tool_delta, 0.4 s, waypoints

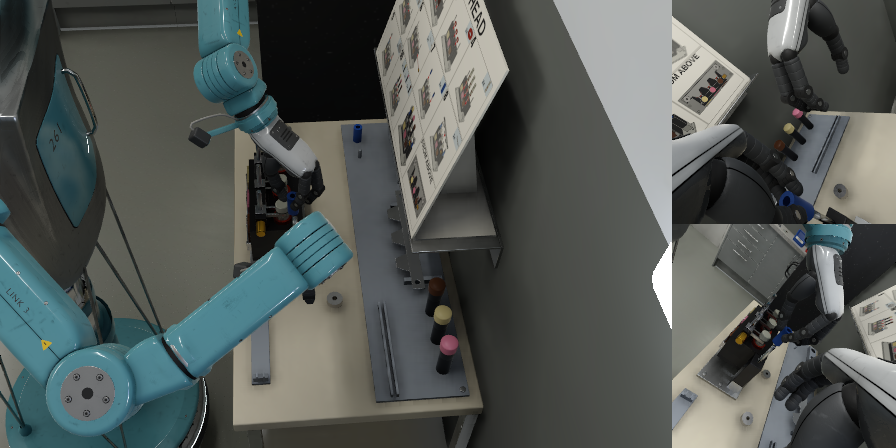R -19 852 613, 0 100 0, 10 0 100, 53, tips 15 12 124, 24 81 125, 6 81 125. L -53 854 762, 0 100 -1, -92 0 40, 9, tips 15 -33 124, 24 -55 126, 6 -58 125. Base. Camera 1075, 1 77 64, 100 -2 0

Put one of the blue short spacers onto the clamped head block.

R500500500500500500501t500500500i500500500m500500500 L500497507500501499491t501490497i499506498m500504498 B500500500
